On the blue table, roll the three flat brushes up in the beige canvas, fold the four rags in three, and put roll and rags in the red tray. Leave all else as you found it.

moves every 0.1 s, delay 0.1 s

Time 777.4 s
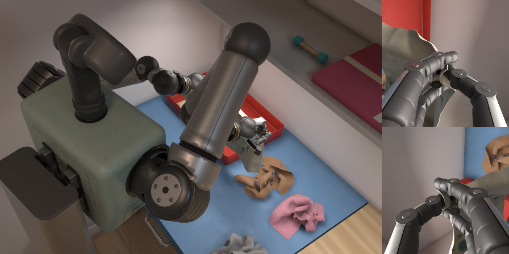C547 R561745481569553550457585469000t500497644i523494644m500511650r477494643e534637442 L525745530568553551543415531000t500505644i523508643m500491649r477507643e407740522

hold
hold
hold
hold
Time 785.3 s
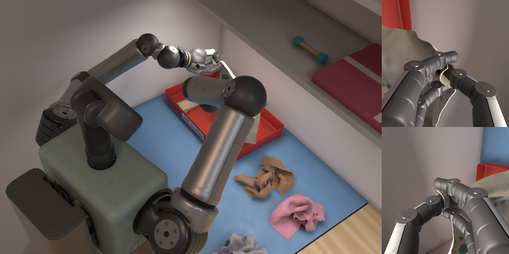C547 R562748522573547550462589474000t500497644i523494644m500511650r477494643e534669436 L529748572574547549538412526000t500505644i523508643m500491649r477507643e410751539

R506503522 L505503521
R506503522 L506502521
R507502520 L507502520501500499500
R508503520e505521512 L508503520
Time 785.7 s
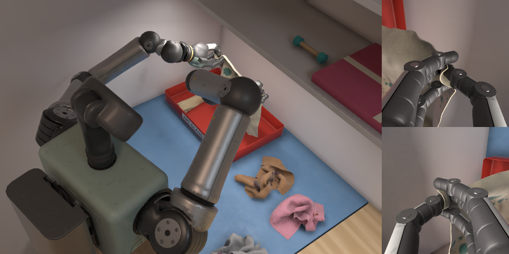C547 R565750533574546550462589474000t500497644i523494644m500511650r477494643e533674441 L531750583573546550538411526000t500505644i523508643m500491649r477507643e411751539

R509504520501500499500e510526512 L508504520
R511505520e509527512 L510504521
R511506520e507526511 L511505521
R511507520e506528511 L511507520501500499500
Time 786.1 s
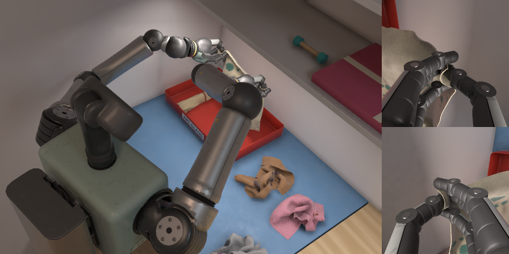C547 R569752542574545550463589475000t500497644i523494644m500511650r477494643e536685446 L535752593574545550537411526000t500505644i523508643m500491649r477507643e414751540

R512507519501500499500e505528511 L511507519
R513508518e503527510 L512508518
R514510515e501524509 L513508515
R515511512501499499500e502522507 L514510512501500499500
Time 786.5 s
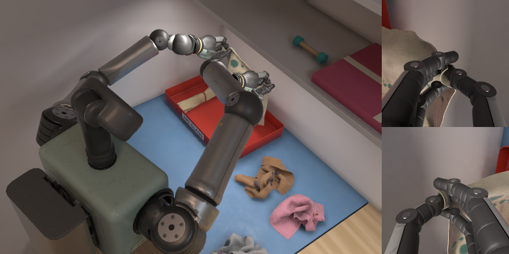C547 R574756552574544550463590475000t500497644i523494644m500511650r477494643e537695449 L540756602574544550537410525000t500505644i523508643m500491649r477507643e420750539

R515511511e504524506 L515511511
R515513509501500499500e501524507 L515513509
R515515508e500525507 L515514509501500499500
R514516508e500526506 L514515509
